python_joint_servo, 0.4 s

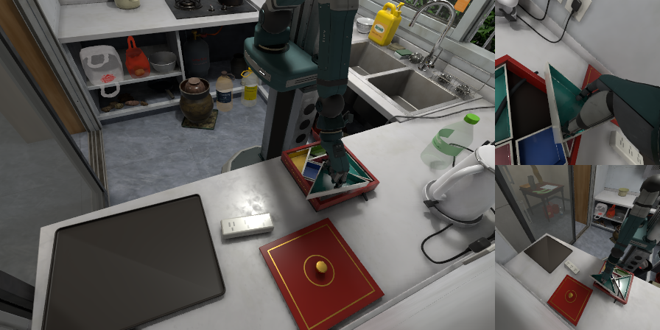R joints -82 42 116 -11 3, 113 522 864, -4 -6 -100, 18 98 -7, 46, tips 16 4 127, 16 86 126, 6 44 75. Torso joints 680. Base. Camera 613 839 1494, -33 -57 -76, -89 45 5
arm.servo_j([-1.437, 0.727, 2.021, -0.187, 0.054])
arm.gripper.move(0.046)
arm.move_thumb(0.016, 0.004, 0.127)
arm.move_index(0.016, 0.086, 0.126)
arm.move_middle(0.006, 0.044, 0.075)
torso.move(0.680)
base.move(0.000, 0.000, 0.000)

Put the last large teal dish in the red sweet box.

arm.servo_j([-1.546, 0.725, 2.045, -0.208, 0.052])
arm.gripper.move(0.096)
arm.move_thumb(0.016, -0.044, 0.104)
arm.move_index(0.018, 0.137, 0.103)
